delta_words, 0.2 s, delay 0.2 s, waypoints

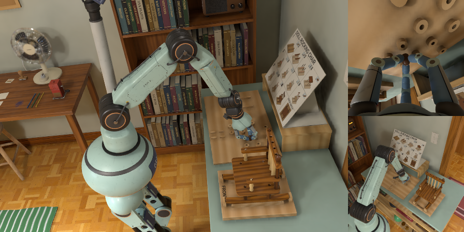R 195 1119 1163, 35 94 2, 90 -34 27, 12, tips 0 -13 145, 12 7 145, -13 7 145. Base. Camera 1165, -9 63 77, 99 15 0

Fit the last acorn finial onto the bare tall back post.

R left 9 up 38 near 10 tipleft 1 close 12t500517490i479487485m522488486 B500500500
